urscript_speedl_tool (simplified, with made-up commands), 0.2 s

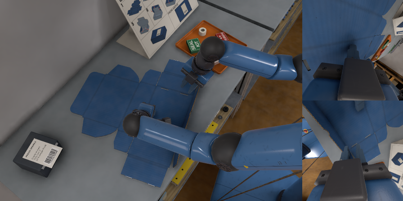R 100 901 623, -27 96 5, -74 -24 63, 23. L -38 1003 576, 21 75 62, 26 -66 71, 0. Base. Camera 1818, -3 85 53, 100 4 0

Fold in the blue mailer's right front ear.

right: speedl(in_tool([-0.205, -0.099, -0.072, -0.03, 0.05, 0.64]), a=5)
right: rq_move(254)
left: speedl(in_tool([0.000, 0.000, 0.000, 0.00, 0.00, 0.00]), a=5)
left: rq_move(255)
set_base([0.000, 0.000, 0.00])
